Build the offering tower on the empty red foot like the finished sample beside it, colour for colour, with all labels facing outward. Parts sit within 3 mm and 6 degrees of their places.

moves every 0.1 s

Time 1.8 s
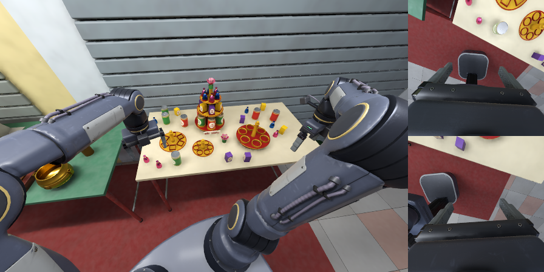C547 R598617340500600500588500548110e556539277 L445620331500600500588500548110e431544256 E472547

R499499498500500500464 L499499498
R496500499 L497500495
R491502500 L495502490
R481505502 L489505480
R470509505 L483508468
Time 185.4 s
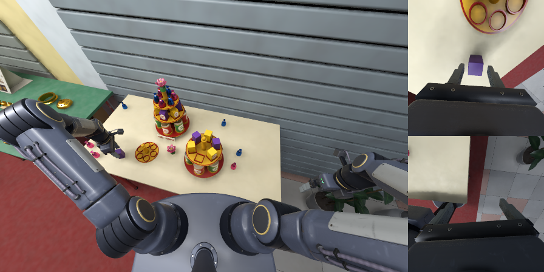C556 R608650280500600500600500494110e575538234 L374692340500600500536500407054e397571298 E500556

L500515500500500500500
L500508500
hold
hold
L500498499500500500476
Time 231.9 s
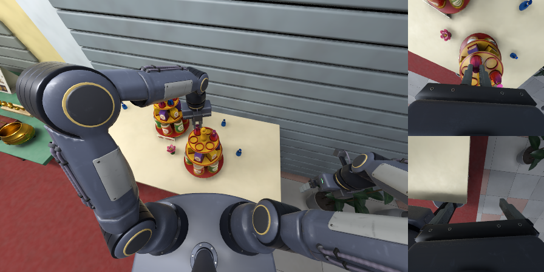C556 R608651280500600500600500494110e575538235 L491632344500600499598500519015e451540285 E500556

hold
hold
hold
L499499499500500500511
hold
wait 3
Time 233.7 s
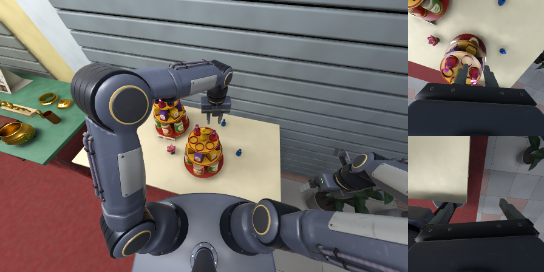C556 R608651280500600500600500494110e575538234 L511631348499600500600501503038e464545292 E500556

L540537503501514499500
L535541501500514499500
L533544499500515500500
L531546497501514500500
L529545496501514499500
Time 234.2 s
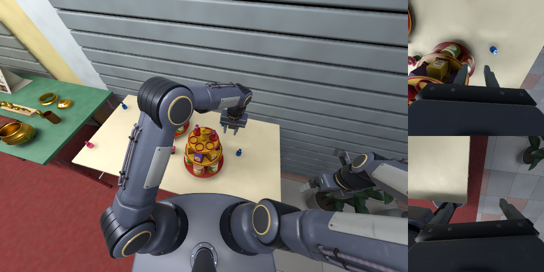C556 R608651280500600500600500494110e575538234 L531653349499600500597501476038e480559302 E500556

L528546495500514499500
L528547495500514499500
L527545495500513499500
L524540495501510500500
L519531495501506500500
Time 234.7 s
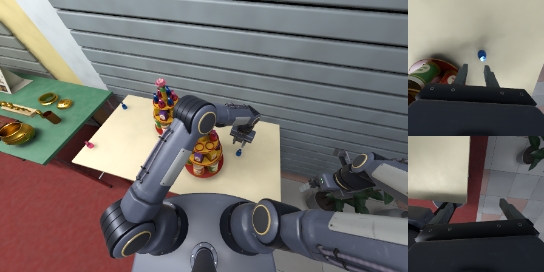C556 R608651280500600500600500494110e575538234 L546678347500600500588500453038e493576308 E500556

L514521496
L507510498
hold
L499500499
hold
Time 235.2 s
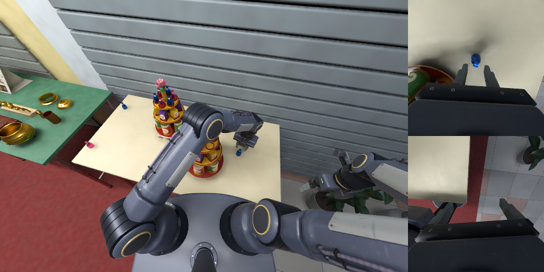C556 R608651280500600500600500494110e575538234 L550684346500600501587500451038e497581308 E500556

hold
L499502499
L499506499
L499512499
L499515499499500499500
L498514499
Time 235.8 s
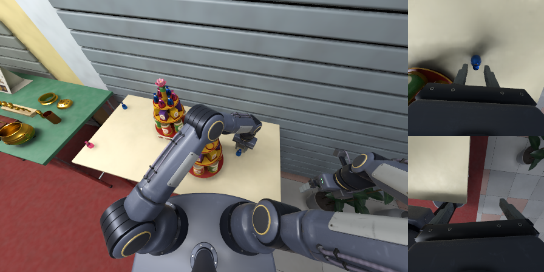C556 R608651280500600500600500494110e575538234 L550689346500600500587500452038e498584309 E500556

L499509499
L499504499
hold
hold
L499499499500500500474
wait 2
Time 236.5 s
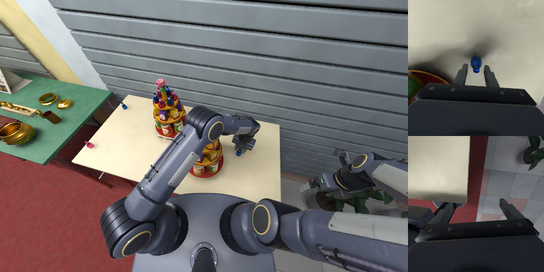C556 R608651280500600500600500494110e575538234 L550692346500600499587499451038e498586310 E500556

hold
hold
hold
hold
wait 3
L499493499
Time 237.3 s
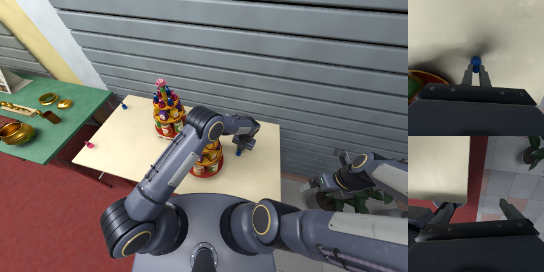C556 R608651280500600500600500494110e575538234 L550692346500600499587499451014e498586310 E500556

L499486499501500500500
L499475499
L499469500
L500473500
L499483499500500501500
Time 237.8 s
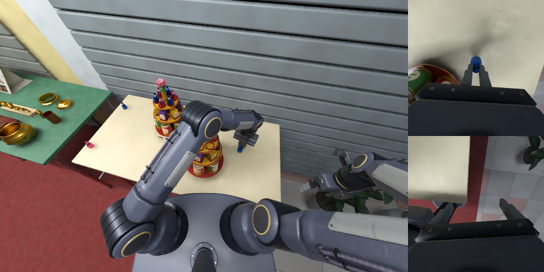C556 R608651280500600500600500494110e575538234 L550680346500600500587500451014e496579308 E500556

L499491499
L499496499
hold
hold
L499493498
L497486496
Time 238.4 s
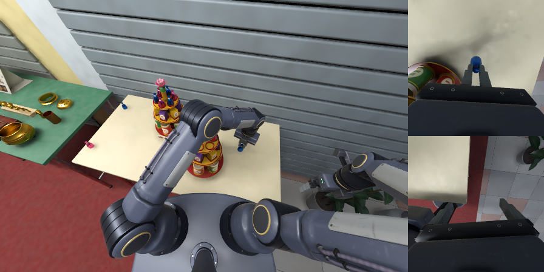C556 R608651280500600500600500494110e575538234 L550677346499600500587501452014e496577307 E500556

L493477489500501499500
L487470481500502499500
L480466473500505500500
L473465468500507500500
L469466467500507500500
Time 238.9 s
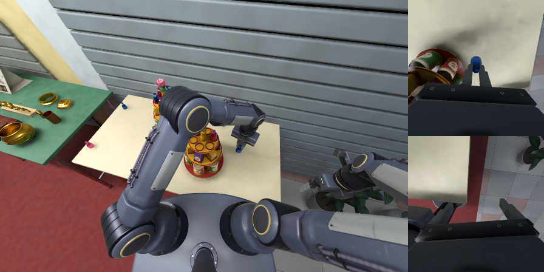C556 R608651280500600500600500494110e575538234 L542662335501600501584500446014e486560300 E500556

L467467468499507500500
L466468469499507501500
L465469470500507501500
L463468471500507500500
L461467473500507500500
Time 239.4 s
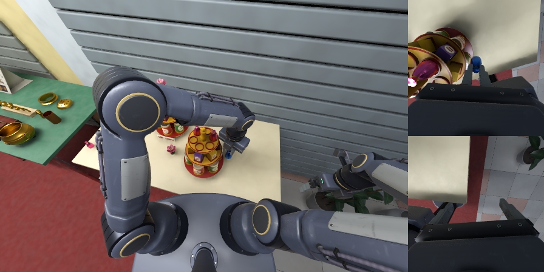C556 R608651280500600500600500494110e575538235 L525645319501600501576500435014e466543287 E500556

L459467477499507501500
L457467481499508501500
L457469489500508500500
L457471498500507500500
L458474512
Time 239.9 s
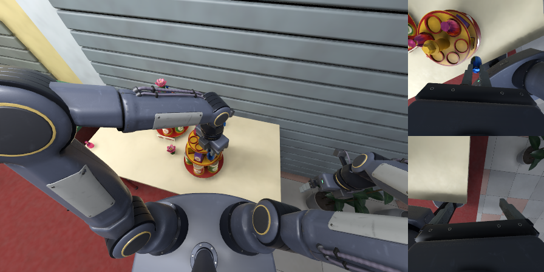C556 R608651280500600500600500494110e575538235 L503628311501600501567500425014e442536273 E500556

L462480527499502501500
L468489539
L474497543
L482506536
L490513526
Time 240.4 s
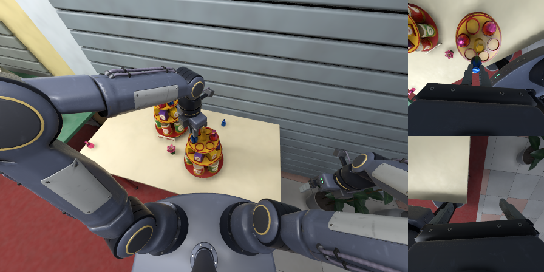C556 R608651280500600500600500494110e575538235 L487624329501600499565499424014e438537275 E500556

L496516513
L498515504
L499513499
L499511498
L499506499
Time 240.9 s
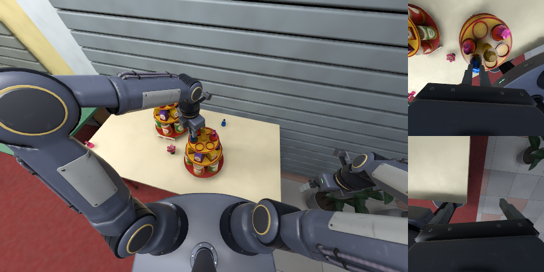C556 R608651280500600500600500494110e575538235 L486632333500600499565499424014e440538280 E500556

hold
hold
hold
L500499499500500500512
hold
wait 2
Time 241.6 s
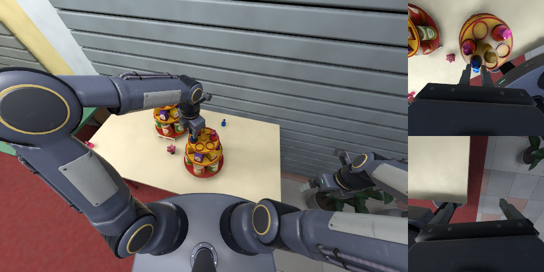C556 R608651280500600500600500494110e575538235 L486632333500600499565499424027e440538280 E500556

hold
hold
L499497499
L499491499
L497485503501499500500
L493480509501497500500
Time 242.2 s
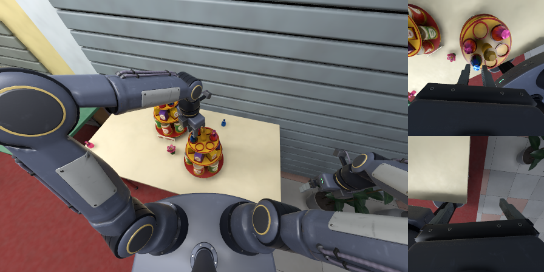C556 R608651280500600500600500494110e575538235 L486629333500600500566500425026e439538279 E500556

L489483520500496500512
L485492532500494500500
L486503542500492500500
L493514545500491500500
L502523544500491500500
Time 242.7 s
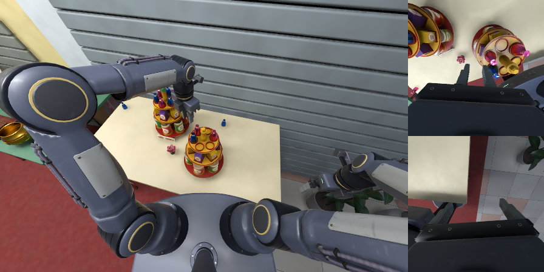C556 R608650280500600500600500494110e575538235 L480627351500600500575500433037e442542288 E500556

L508531540501491500500
L512536534501491500500
L515540531501491500500
L516541528501491500500
L517542526501491500500
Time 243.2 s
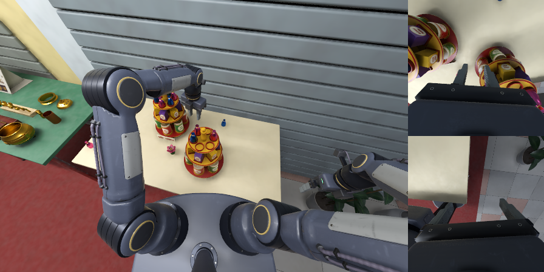C556 R608651280500600500600500494110e575538234 L486645369500600500584500445038e453556308 E500556

L517542524501491500500
L517544524501491499500
L516542522501492499500
L514538519501494500500
L511528514501496500500
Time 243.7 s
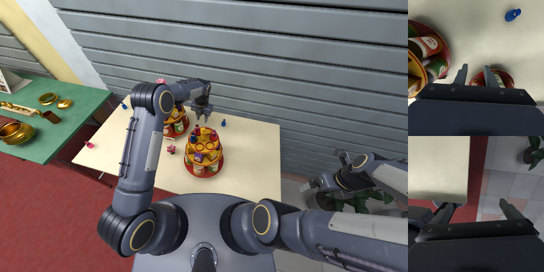C556 R608651280500600500600500494110e575538234 L495669383500600500592500460038e464575321 E500556

L507518508
L503510504
hold
hold
hold
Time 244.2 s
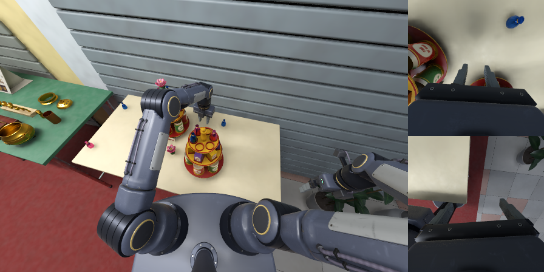C556 R608651280500600500600500494110e575538234 L497675386500600501592500462038e466580323 E500556

B501502497
B504509487
B507519473
B512530458
B515538447
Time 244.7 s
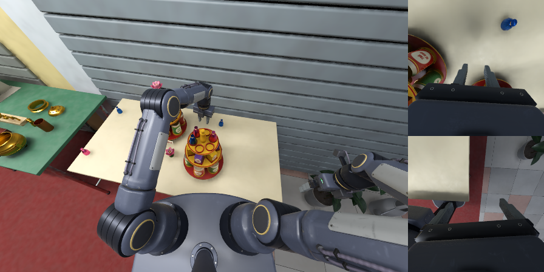C556 R608651280500600500600500494110e572538233 L497675386500600501592500462038e465580325 E500556

B519544437
B521548431
B523551426
B522550426
B522549428
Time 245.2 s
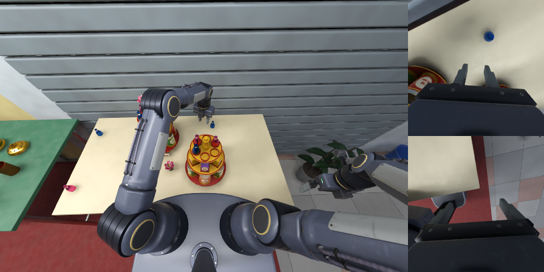C556 R608650280500600500600500494110e575538234 L497675386500600501592500462038e466580323 E500556

B520546433
B517541441
L500499499 B514534452
B510523467
B506514479
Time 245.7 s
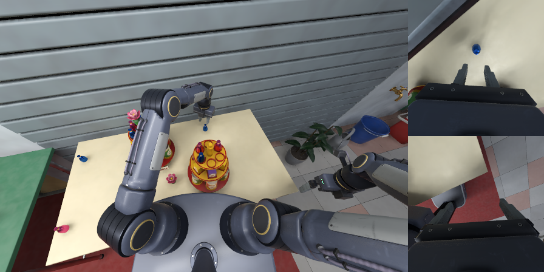C556 R609650280500600500600500494110e575538234 L498675386500600501592500462038e467580324 E500556

hold
hold
hold
hold
hold
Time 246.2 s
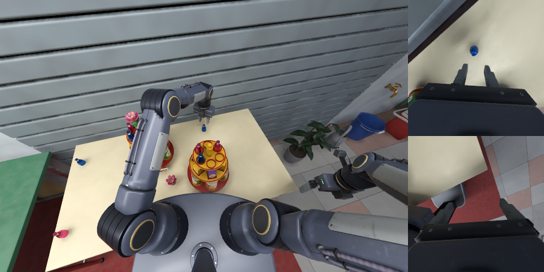C556 R608651280500600500600500494110e575538234 L497675386500600501592500462038e466580323 E500556

hold
hold
L499496502500501500500
L499495505500503500500
L499501509500505500500
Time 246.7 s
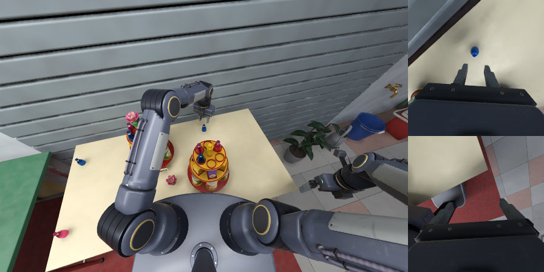C556 R608651280500600500600500494110e575538234 L497674387500600501592500460038e466581323 E500556

L499509511500507500500
L499517508500508500500
L499522503500508500500
L499520500500507500500
L499512499500505499500
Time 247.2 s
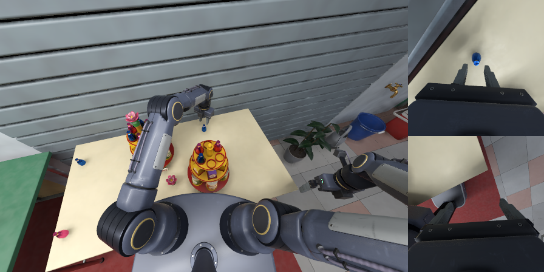C556 R608651280500600500600500494110e575538234 L497683391500600500585500448038e467590327 E500556

L500505499
L499501499500501500500
hold
hold
L500502499
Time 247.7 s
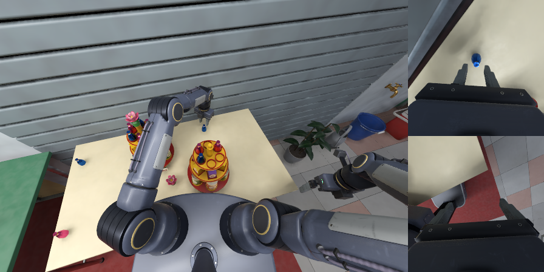C556 R608651280500600500600500494110e575538234 L497684391500600500584500446038e467591327 E500556

L500507499
L499513499
L499516499
L499513500
L499508500
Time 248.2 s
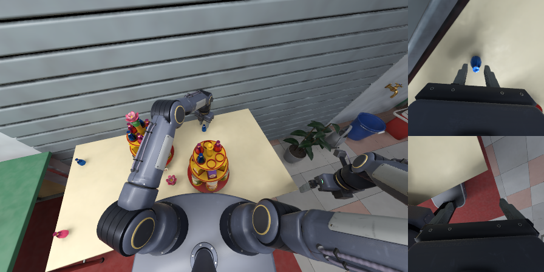C556 R608651280500600500600500494110e575538234 L498691391500600500584500446038e468595328 E500556

L499504499
hold
hold
L499499499501500500474
hold
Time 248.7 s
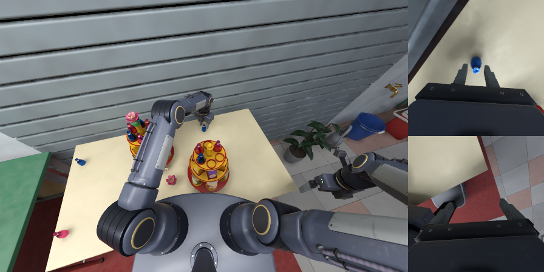C556 R608651280500600500600500494110e575538234 L497692391500600500584500446038e468596328 E500556

hold
hold
hold
hold
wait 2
L499493499
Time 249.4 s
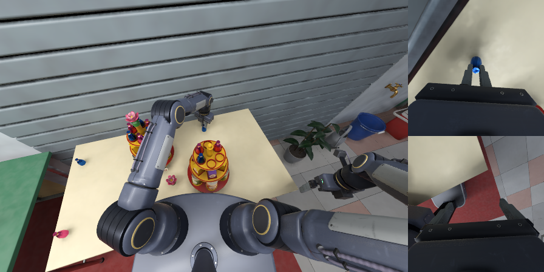C556 R608651280500600500600500494110e575538234 L497692391500600501584500446015e468595328 E500556

L499486499
L500475499499500500500
L500469498
L499473499
L499481499500500499500
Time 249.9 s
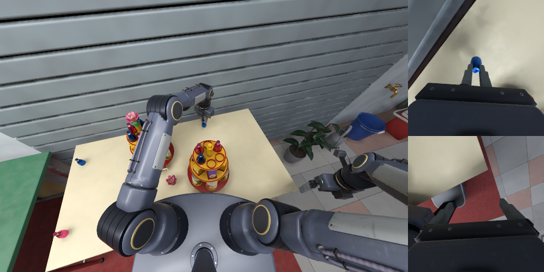C556 R608651280500600500600500494110e575538234 L497680391500600500584500446015e467589327 E500556

hold
L499497499
hold
hold
L500494497
L501487493
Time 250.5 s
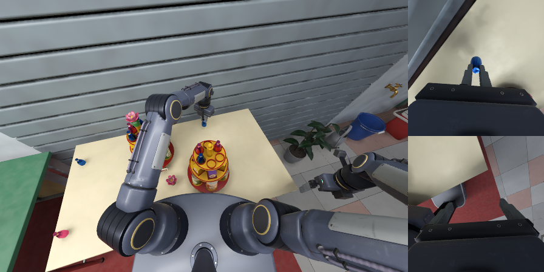C556 R608651280500600500600500494110e575538234 L498677390500600500584499446015e466587326 E500556

L505477484500502501500
L508470475500505501500
L512465466501509500500
L513464460500510500500
L515465458500511500500
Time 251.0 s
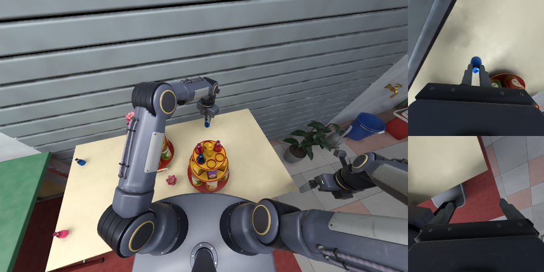C556 R608651280500600500600500494110e575538234 L503662377500600500577500437015e465569317 E500556

L517466458500511500500
L518468457499510500500
L519468456499510500500
L520468456500511500500
L520469457500511500500
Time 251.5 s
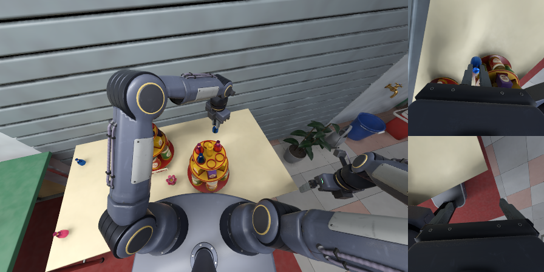C556 R608651280500600500600500494110e575538234 L512646356500600501565500424015e464553302 E500556

L520469456499511500500
L519470456499511500500
L516471455500510500500
L514470453500510500500
L506472454499510500500
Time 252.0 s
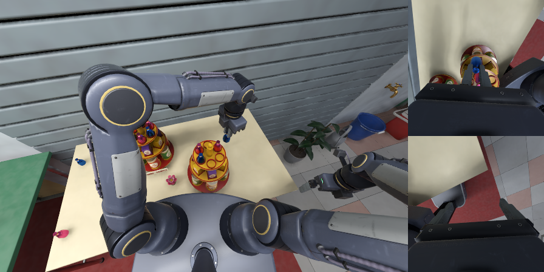C556 R608651280500600500600500494110e575538235 L523630333500600501548501412015e462543289 E500556

L497475456499510500500
L485483462500509500500
L477493470500508500500
L477507482500507500500
L483517491499505500500
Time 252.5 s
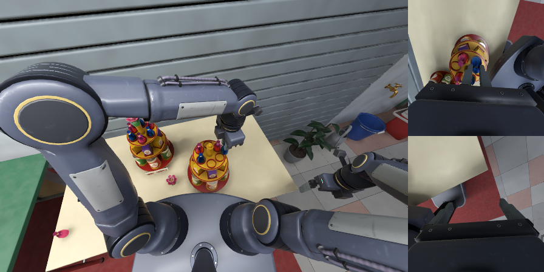C556 R608651280500600500600500494110e575538235 L517623313500600501532501405015e452537279 E500556

L490519496
L496517498
L498515499
L499511500
L499506500
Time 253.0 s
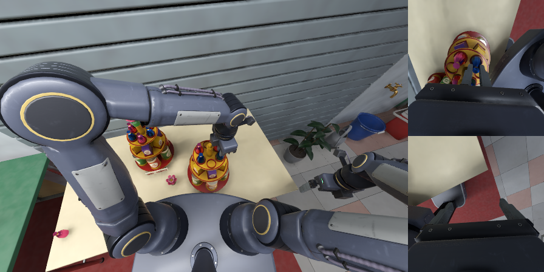C556 R608651280500600500600500494110e575538235 L515632312500600500530500404015e452538280 E500556

hold
hold
hold
L499499499501500500511
hold
hold
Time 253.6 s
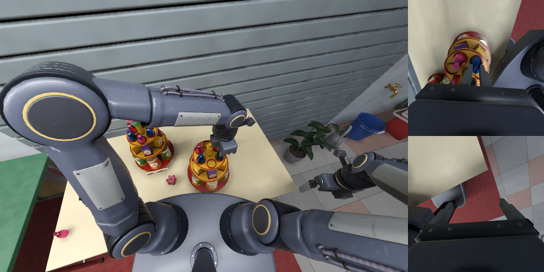C556 R608651280500600500600500494110e575538235 L515632312500600501530501405015e453538280 E500556

hold
hold
hold
L499496499
L499491499
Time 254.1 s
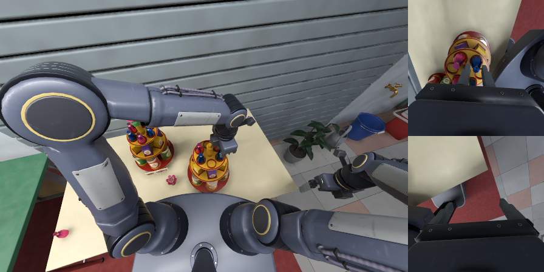C556 R608651280500600500600500494110e575538235 L515631312500600501530501405026e452538280 E500556

L497481499
L492470498
L483466496500500500512
L472470493
L460480490
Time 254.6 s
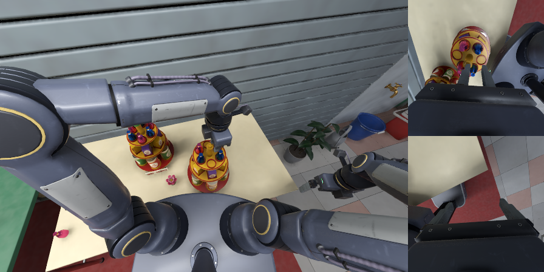C556 R608651280500600500600500494110e575538235 L508618311500600501530501405026e443536273 E500556

L451492488
L446501487500498500500
L446509487500495500500
L447514487500493500500
L449516486499492500500
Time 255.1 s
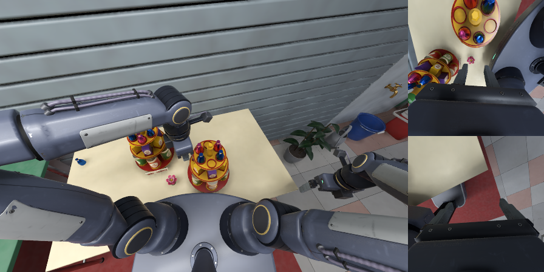C556 R608650280500600500600500494110e575538235 L479620303500600501537501407038e424536255 E500556

L450518486499492501500
L449520486500491501500
L450520486500491500500
L450520484500491500500
L450521483500492501500
